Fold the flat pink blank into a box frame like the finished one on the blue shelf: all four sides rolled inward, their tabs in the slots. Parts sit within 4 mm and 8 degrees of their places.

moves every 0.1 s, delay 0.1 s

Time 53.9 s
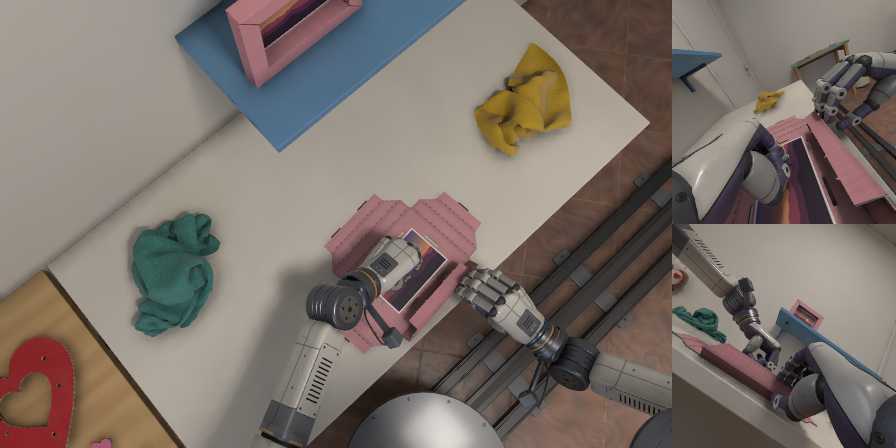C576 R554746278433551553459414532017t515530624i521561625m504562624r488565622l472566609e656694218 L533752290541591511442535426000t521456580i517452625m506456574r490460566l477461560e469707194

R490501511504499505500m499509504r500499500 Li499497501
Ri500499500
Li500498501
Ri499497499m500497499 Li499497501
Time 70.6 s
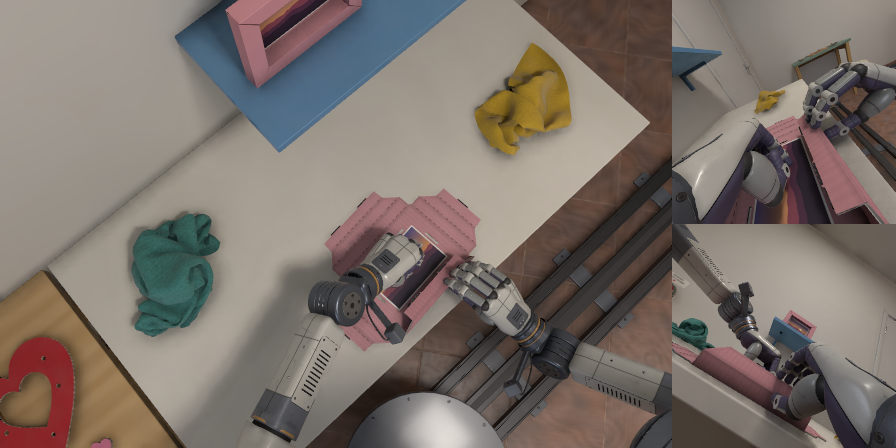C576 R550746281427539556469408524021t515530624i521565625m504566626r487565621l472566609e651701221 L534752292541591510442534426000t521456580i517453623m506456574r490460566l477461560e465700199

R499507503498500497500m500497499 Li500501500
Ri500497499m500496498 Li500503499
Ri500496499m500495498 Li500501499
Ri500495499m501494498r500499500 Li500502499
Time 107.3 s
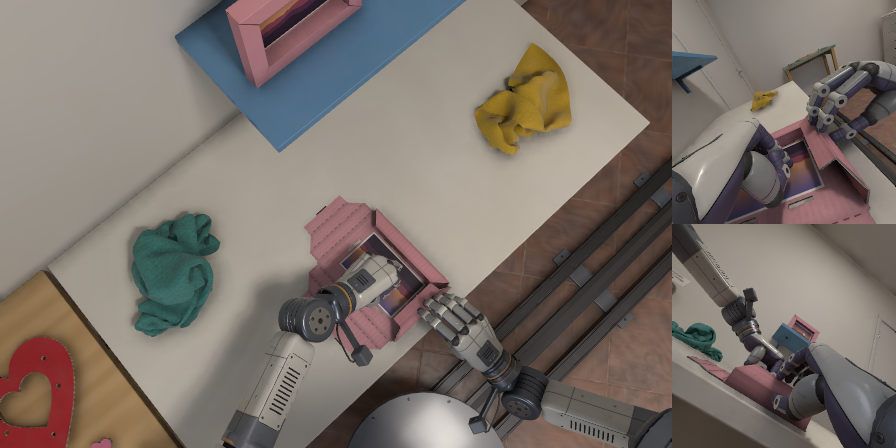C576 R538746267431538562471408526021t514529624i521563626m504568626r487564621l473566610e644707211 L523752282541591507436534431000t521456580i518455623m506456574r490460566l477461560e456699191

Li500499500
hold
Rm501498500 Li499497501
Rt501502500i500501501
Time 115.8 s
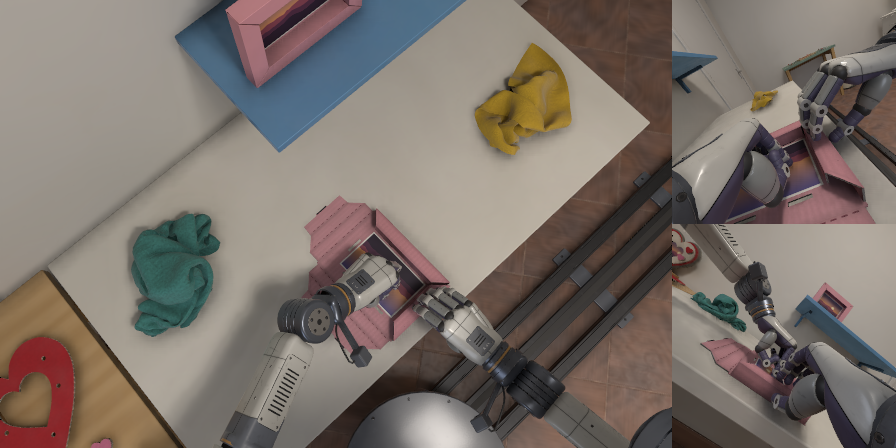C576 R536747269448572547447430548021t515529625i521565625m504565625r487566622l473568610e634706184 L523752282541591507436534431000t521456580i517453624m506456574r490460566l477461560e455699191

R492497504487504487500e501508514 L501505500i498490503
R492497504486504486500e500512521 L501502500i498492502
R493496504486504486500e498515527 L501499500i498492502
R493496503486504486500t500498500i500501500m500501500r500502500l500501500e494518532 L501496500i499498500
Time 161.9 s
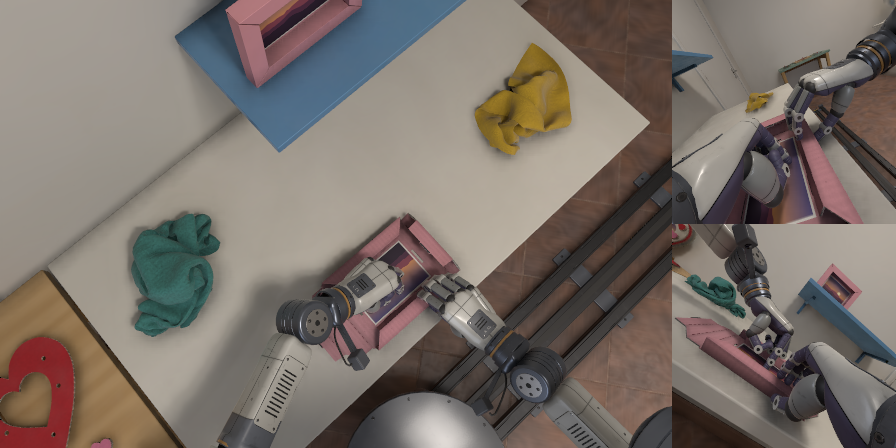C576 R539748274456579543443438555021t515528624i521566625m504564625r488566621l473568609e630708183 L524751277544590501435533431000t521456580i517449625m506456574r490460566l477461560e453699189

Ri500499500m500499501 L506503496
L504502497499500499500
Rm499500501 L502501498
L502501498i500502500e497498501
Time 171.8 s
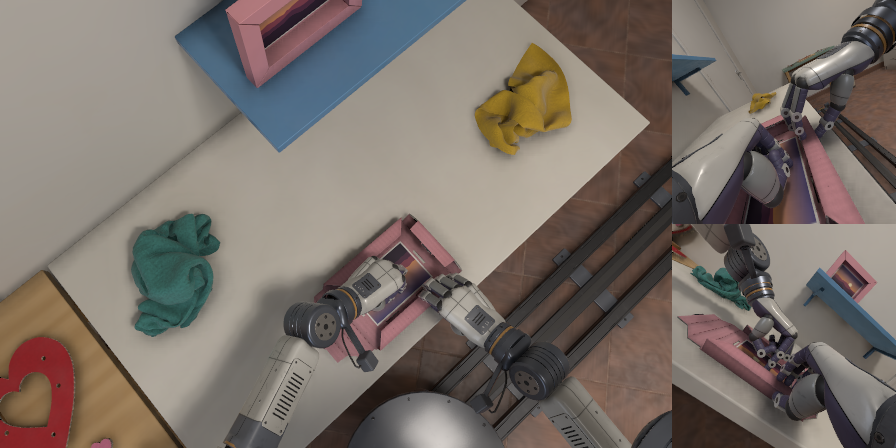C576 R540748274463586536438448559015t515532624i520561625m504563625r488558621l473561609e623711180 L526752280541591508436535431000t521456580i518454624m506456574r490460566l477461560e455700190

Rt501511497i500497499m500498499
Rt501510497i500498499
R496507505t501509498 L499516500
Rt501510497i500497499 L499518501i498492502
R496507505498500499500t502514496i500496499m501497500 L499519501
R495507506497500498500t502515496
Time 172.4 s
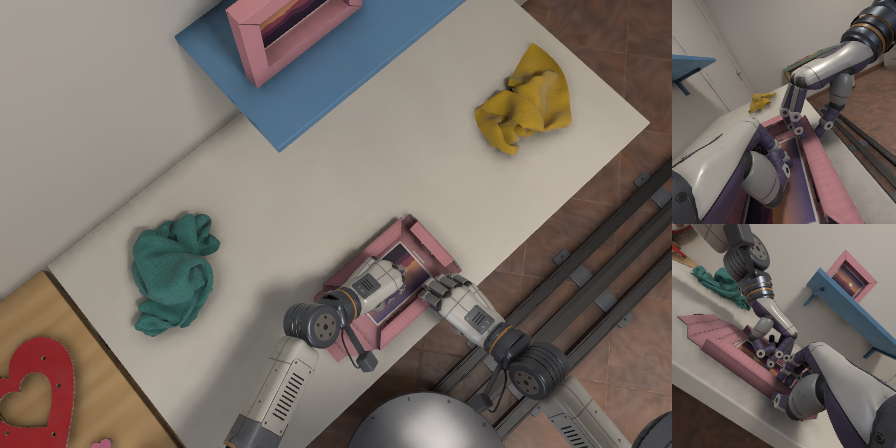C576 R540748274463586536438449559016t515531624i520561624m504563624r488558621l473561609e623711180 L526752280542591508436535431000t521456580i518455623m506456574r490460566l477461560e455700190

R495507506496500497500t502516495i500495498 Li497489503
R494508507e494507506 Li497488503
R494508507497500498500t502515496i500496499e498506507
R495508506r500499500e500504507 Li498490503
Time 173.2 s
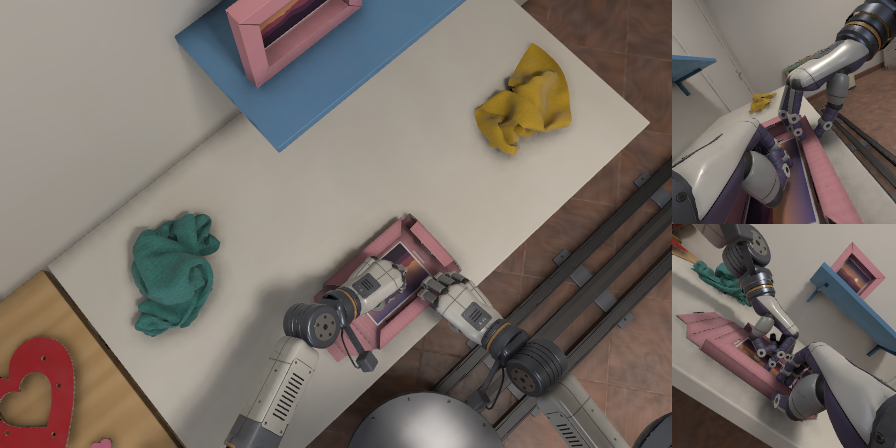C576 R539748275467588533437453561015t515531624i520560625m504562624r488558621l473561609e621712181 L526752280542591508436535431000t521456580i518454624m506456574r490460566l477461560e456700190

Rt501514497 Li497488503
R495508506t501513497i500498499
R494508507t501512497 Li497488503
R494508507t501511497i500499500m500499500e501504508 Li497487503
R494508508e504504510
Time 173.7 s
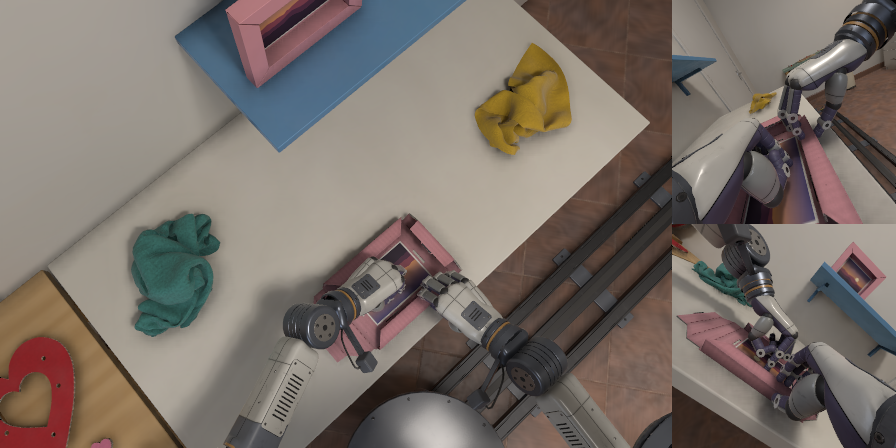C576 R539747275467588533437453562016t514530624i520560624m504561624r488557621l473561609e621713182 L525752280542591508436535431000t521456580i517453624m506456574r490460566l477461560e455700190

R494508507e505503511 Li497487503
R494508507e503503509 Li497486503
Li497487503
hold
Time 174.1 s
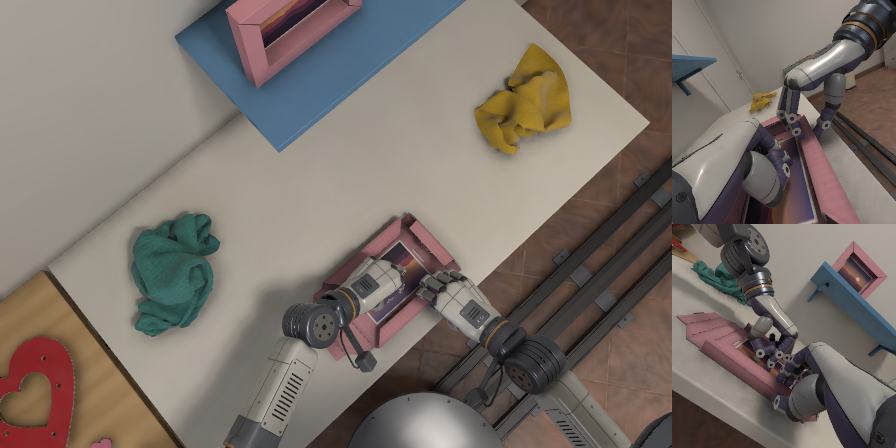C576 R538747275467588533436453562016t514529624i520559624m504561624r488557621l473561609e623713184 L525752280541591508437535431000t521456580i517453624m506456574r490460566l477461560e455700190

Li497486503
hold
Rt502514497
R496507506t502513497r500501500 Li497485503
R496506506500500501500t502508499i500502501m500502501r500504501l500502500
R496504506501500502500t501503500i501504501m500503501r500507501l500505500
R497503505501500503500t501501500i501505501l500505500
R498503504501500502500t502503500m500502501r500504500
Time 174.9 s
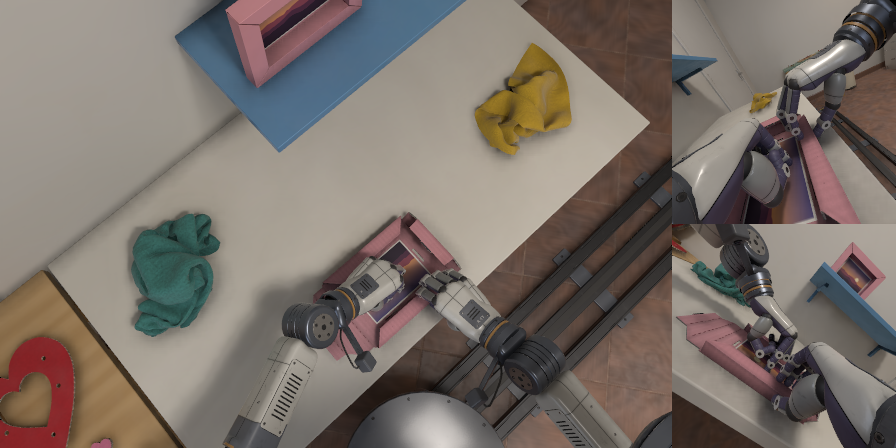C576 R538747276466588533437452561019t513527625i521561625m504562625r488561622l473563609e623713184 L525752280542591508437535431000t521456580i517451625m506456574r490460566l477461560e455700190

R499503503t503505499 Li497486503
Rt503506499
R499503503t503507499 Li497487503
Rt503507499 Li497488502
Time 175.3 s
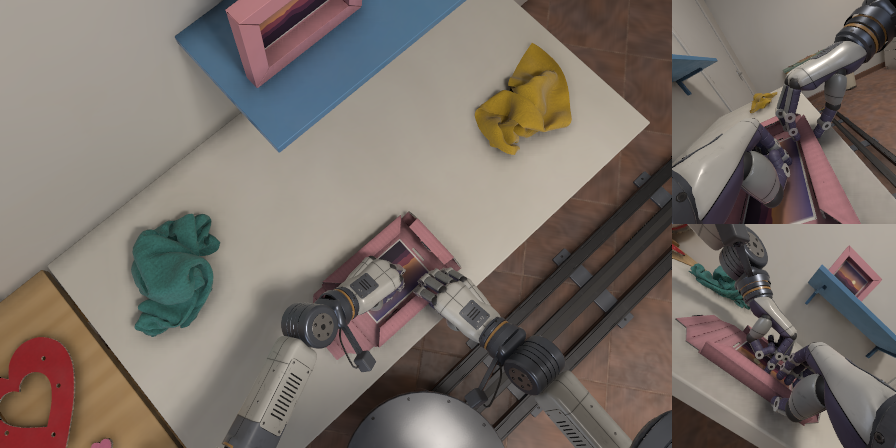C576 R538747276465587535438450561023t513526625i521564625m504564626r488565622l473566609e624712184 L525752280542590508437535431000t521456580i517450625m506456574r490460566l477461560e455700190

Rt504508499 Li498489502
Rt504508498 Li498489502
R499502503499500500500t504504498i500504500m500504500r500504500l500505500 L502519499
R499501501495504496500e482504489 L502514498i498490503e501499502
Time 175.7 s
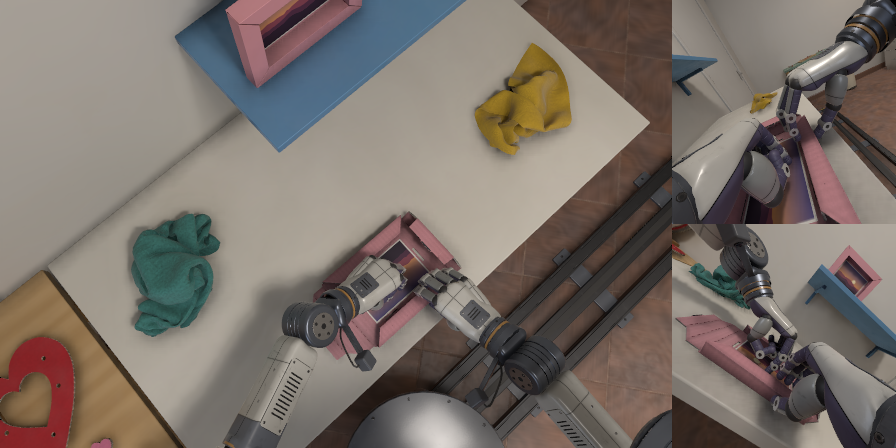C576 R538747276465587535438451561023t514527625i521564625m504564626r488565622l473566609e624712184 L525752281542590508437536431000t521456580i517450624m506456574r490460566l477461560e455700190

R499499500491508492500t503501499i500505500m500505500r500505500l500506500e466507482 L501508498
R498499501489507489500t502498499i500505500m500505500r500505500l500505500e467511493 L499500501i498491503
R497499504487504488500t501495500i500505500m500505500r500505500l500505500e479516514 L497494504
R497502505486501488500t499492501i500505500m500505500r500505500l500505500e489519530 L491492507499501500500i499496501
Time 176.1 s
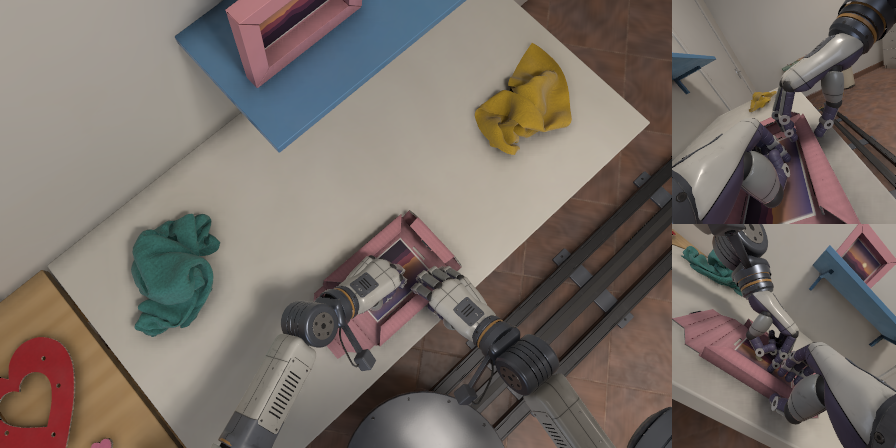C576 R538747275476594526438465570029t518526623i521571625m504571626r488572622l473574609e615715180 L524752280541591507436534431000t521456580i516442627m506456574r490460566l477461560e454698191

R497504505487500488500t498493501m500504500e494519538 L485496508499502500500i501506499
R497506502488500489500t498495501e499515538 L487506505500502500500i501507499
R498506502490500491500e502511536 L494513502
R500506501494500494500t499499500e506506526 L499515500i501506498
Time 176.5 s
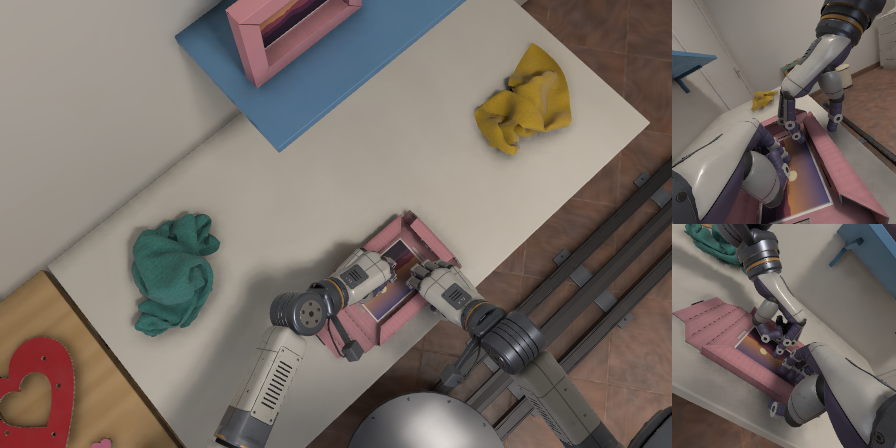C576 R537749276491599510435487575042t516519624i521575625m504575626r488575622l473578609e612722194 L520752283541591505435533432000t521456580i516447626m506456574r490460566l477461560e454697192

R501505501e508502515 L500515499i501505499
R500504500e506500506 L499516498i501506498
R499503501 Li501507498
Li500503499
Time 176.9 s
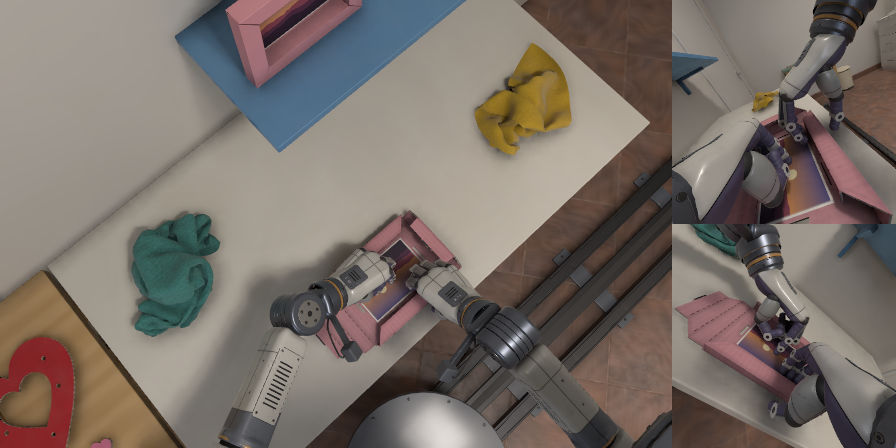C576 R537750276495600506435492575042t515518624i521575625m504576626r488576622l473578609e614723201 L520752283542590507435535433000t521456580i517449625m506456574r490460566l477461560e456699192

Li500504499
Rt500506500i500494500m500493500r500494500l500496500 L499515498i500504499
Rt500504500i500498500m500498500l500493500 Li500504499
Rt501516497i499492499m500496499r500494500l500493500 Li501505498
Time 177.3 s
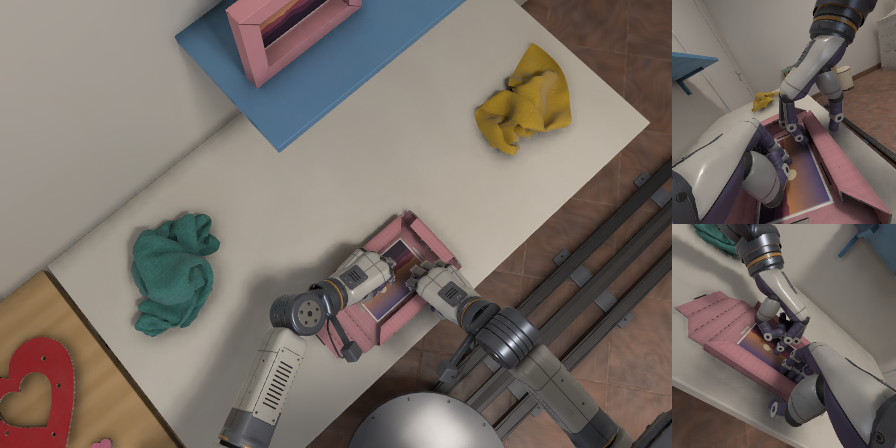C576 R538750276495600506435492575036t515521624i521572626m504572626r488572622l473576609e615723201 L520752283542590507435536433000t521456580i517450625m506456574r490460566l477461560e456699192

Rt500504500i500495500m500494500r500495500
Rt499502500m500495500r500495500l500495500 Li501506498
Rt499495501i500501500m500495500r500500499l500495500 Li500504499
R500502501499500500500t501510497i499494498m500497498r500497499 Li500505498
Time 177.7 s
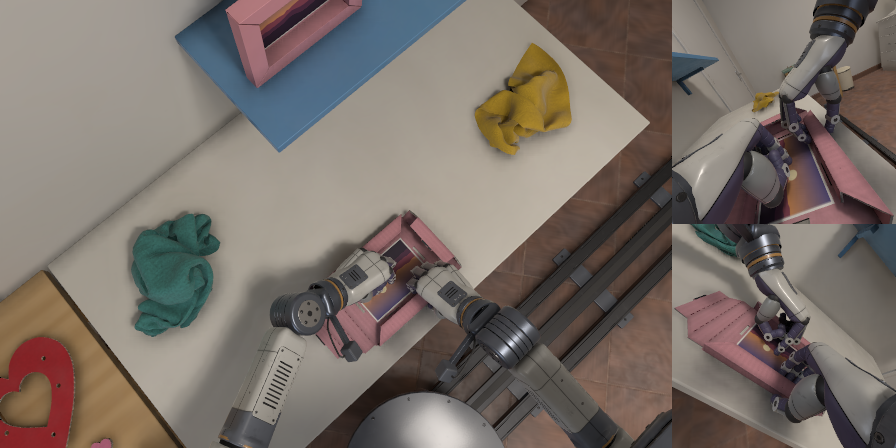C576 R537750276495600507435491575026t515527624i521568626m504568626r488567622l473568610e615723201 L520752284542590507435536433000t521456580i517450625m506456574r490460566l477461560e456699192

Rt502525492i499486496m501494497r500496499 Li501507497
Rt504534486i499481494m501491496 Li501506498
R500501501t503531487m501490497r500495499
Rt503531486i500480493m500489496r500494498l500498500
R500500501502500501500e506497499
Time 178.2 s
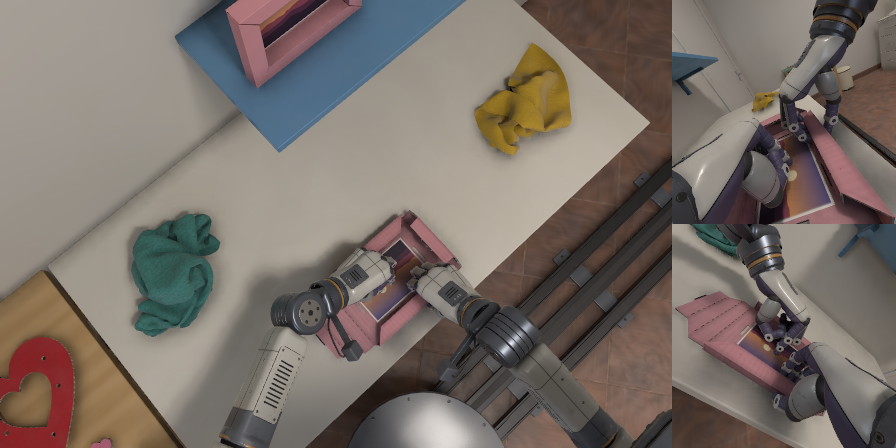C576 R537750276494600506434492575021t515531623i520567625m504567625r487567622l473566610e615723201 L521752284542590507435536433000t521456580i517452625m506456574r490460566l477461560e456699192

R501499501503500503500e513494498
R501498500504501504500t503530487i499481494e516493498
R501497500505501505500t503529488e516493498
R500497500505501505500e516493498
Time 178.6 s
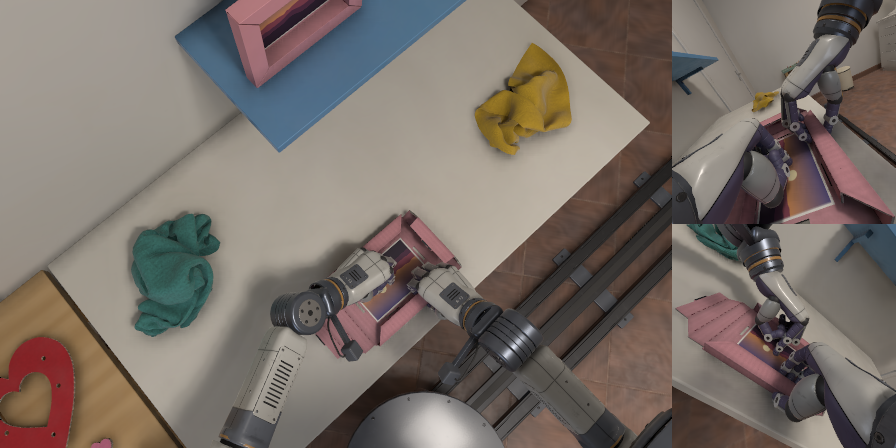C576 R538750276492599509435487575020t516532623i521567625m504567625r487567621l473564610e618722201 L521752284542590507435536433000t521456580i517451625m506456574r490460566l477461560e456699192

R500496500505500505500t503527489i499482494m501490497r501495499
Rt502525490i499483495
Rt502524491i499484495m500491497
Rt502523491i500485495m500492497
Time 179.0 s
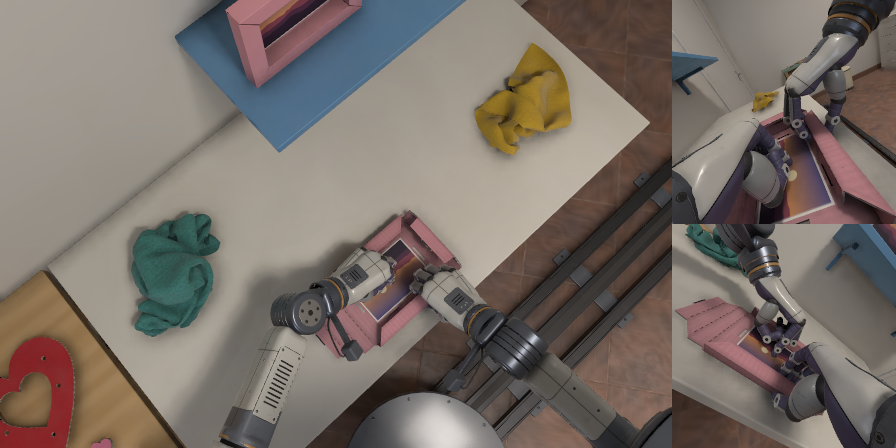C576 R538750276486598515435480574021t516531623i521567625m504567625r488567622l473564610e624719200 L521752284542590507435536433000t521456580i517452625m506456574r490460566l477461560e456699192

Rt502522492i500490497m500496499l500498499
R499498502t501519493i500495498m500500501
Rt501517494i500497499m500501500r500499500
Rt501515495i500498500m500501500l500499500
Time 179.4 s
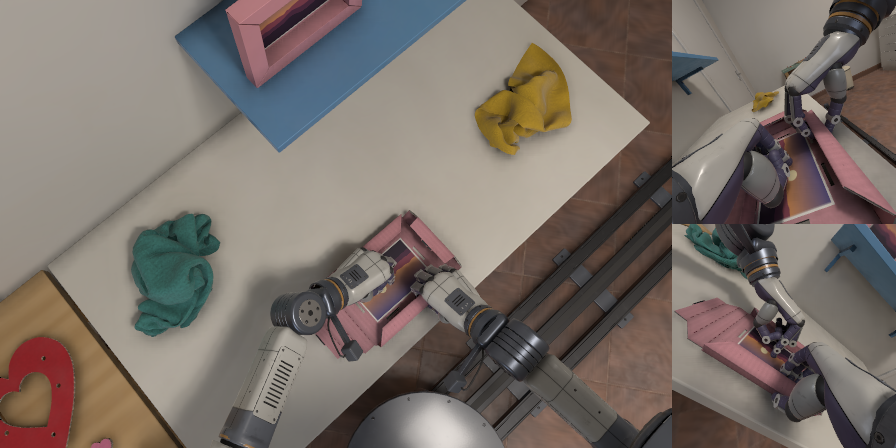C576 R538749276486598516436479574016t516530624i521561624m504562624r488564621l473564609e624719199 L521752284542590507435535433000t521456580i517451625m506456574r490460566l477461560e456699192

Rt501514496i500498500m500500499
hold
hold
Rt501517495i500494499m500497500
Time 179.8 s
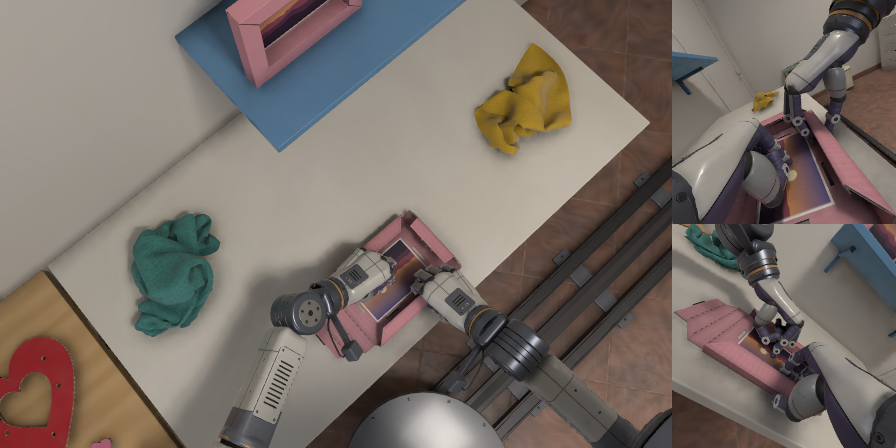C576 R538749276486598516436479574018t515530624i521563625m504564624r488564621l473564609e624719199 L521752284542590507435536433000t521456580i517451625m506456574r490460566l477461560e456699192

Rt501518495m500496500
Rt501513496i500496499m500498499
Rt500504499i500499499m500500499r500499500l500499500
Rt500499500i500502500m500502500r500502500l500502500
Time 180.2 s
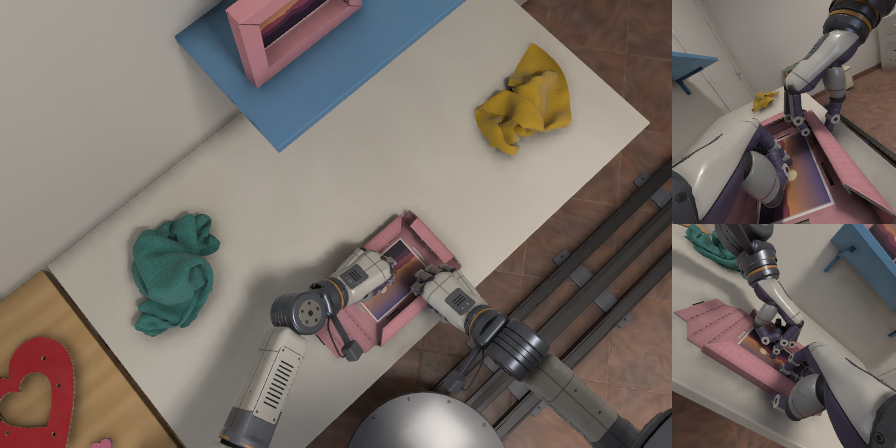C576 R538749276486598516436479574018t515530624i521562625m504563624r488564621l473564609e624719199 L521752284542590507435536433000t521456580i517451625m506456574r490460566l477461560e456699192

Rt500497500i500504500m500505500r500504500l500504500 Li500504498
Rt500495499i500506500m500507500r500507500l500507500
Rt500490499i500514500m500512501r500511500l500513500 Li500503498
Rt500490499i499511500m500510501l500511500
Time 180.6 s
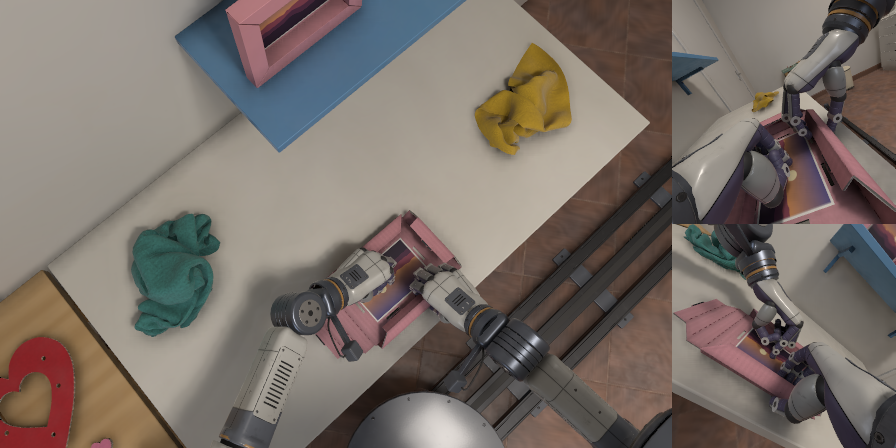C576 R538749276486598516436479574029t515523625i521566625m504568624r488568621l473568609e624719200 L521752284542590507435536433000t521456580i517452625m506456574r490460566l477461560e456699192

Rt500492500i499506501m500505501r500506500l500507500 Li500502499
Rt500499500
Rt500502500 Li500501499
R500500502501499500500
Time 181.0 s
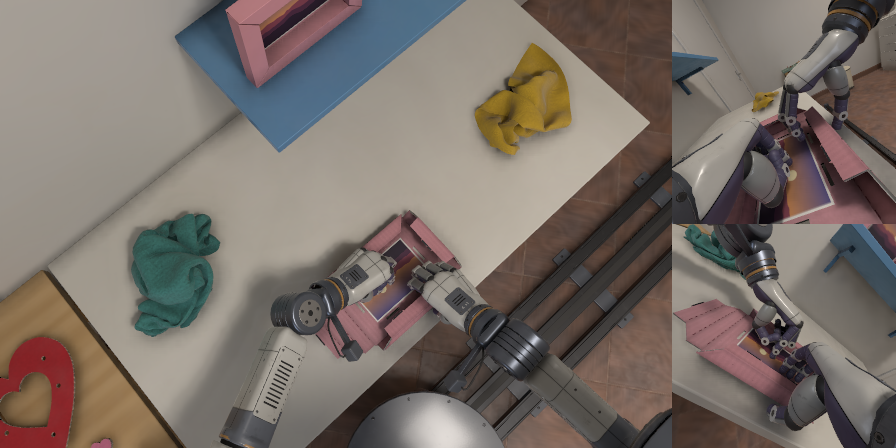C576 R538749276486598516436479574048t515514624i521577626m504577625r488577621l473579609e623719200 L521752284542590507435536433000t521456580i517452625m506456574r490460566l477461560e456699192

R504495503503495502500 Li499501499
R507490504505491505500 Li499500500
R509488501509493510500
R508490496511497513500t500507501i500492500m500493500r500493500l500493500 L498514498
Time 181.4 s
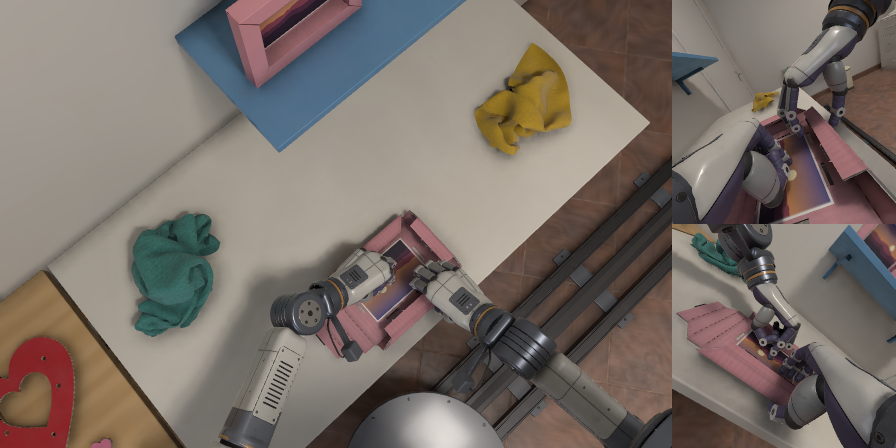C576 R539746276482597518432474569045t515516624i521577626m504576625r488577621l473579609e629717202 L521752284542590507435536433000t521456580i517451625m506456574r490460566l477461560e456699192

R508494492511500512500t500512501i500487500m500488500r500489500l500488500 L498509498
R507499492510500509500t500512500i500488500m500488500r500489500l500488500 L498504498
R507503493508500508500t500505500m500495500r500496500l500495500 L499498498
R507503493508500508500t500502500r500496500l500497500 L500494499
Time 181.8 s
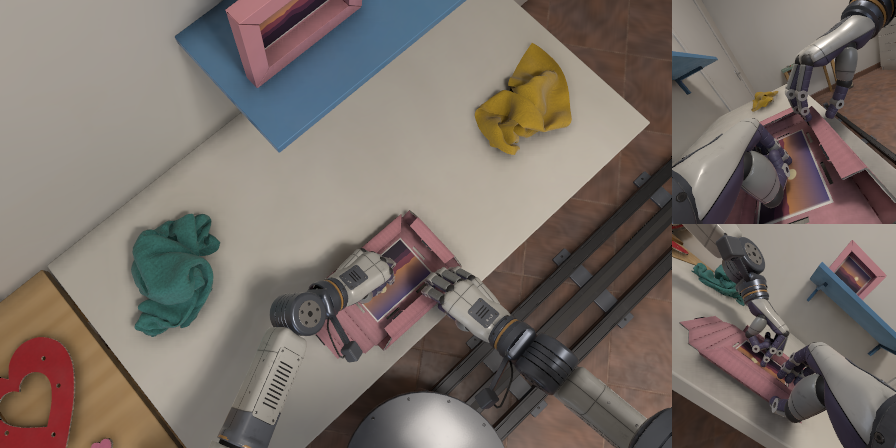C576 R542743274467589531436455562024t515526625i521565626m504566625r488567621l473568609e637708193 L520752283542591506435535433000t521456580i517449625m506456574r490460566l477461560e456699192

R508502492508500509500t500508498i500495498m500498499 L505494502i500502499
R508503491508500509500t500501500i500500499m500499500 L510496505
R508504491508500509500t500506498i500495499m500498499r500493500l500493500 L514499508
R507505491508500509500t500505499i500498500m500498500r499500500l499500500 L513500508
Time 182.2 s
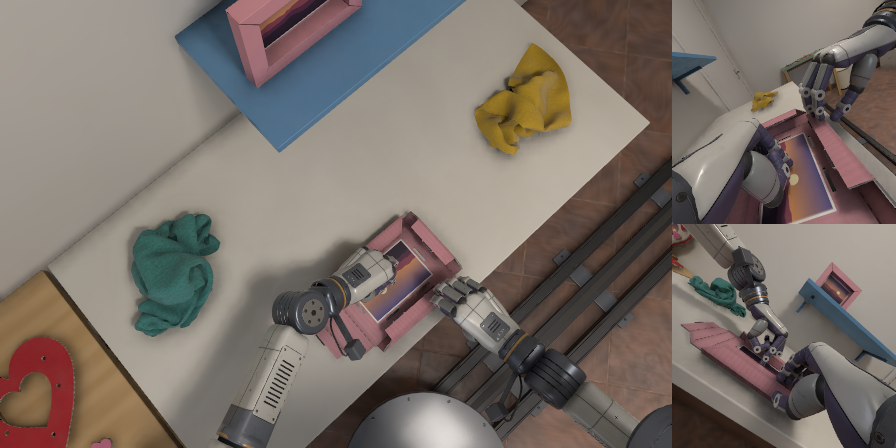C576 R544744272457581541442441556015t515532624i521561625m504563625r488564621l473565609e639702186 L522750284541591505435533432000t521456580i518454624m506456574r490460566l477461560e455698193

R508507490510500511500t500499500i500502500m500500501r500501500l500502500 L509501506i500498501
R509509489512500513500i501504501m500501501r500503500 L505504504
R508510491512500513500 L502508502
R505511494510500511500i500501500 L501511501
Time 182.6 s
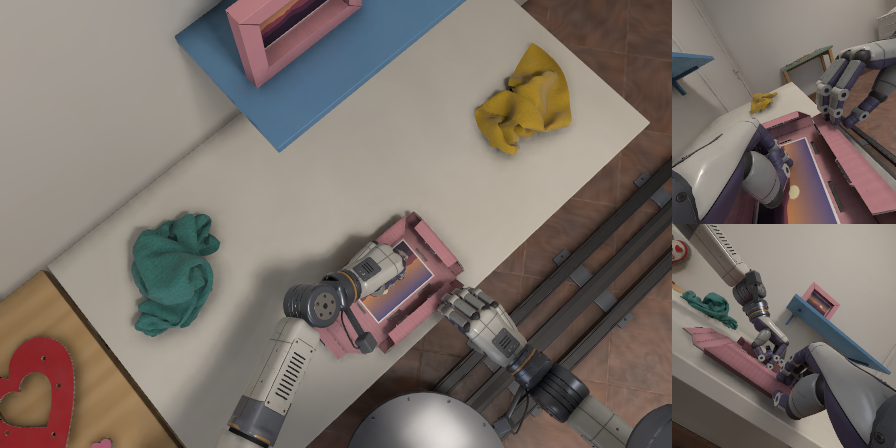C576 R547745268446567551452426547016t515533624i521562625m504564626r488563621l473565609e639699181 L526751286541591505435533432000t521456580i518453624m506456574r490460566l477461560e459698196

R502509498507500508500t500499501m500497499 L500511500
R499507500504500505500 L500513499i499498501
R497505503502500502500m500495498
R497505504 Li499497501
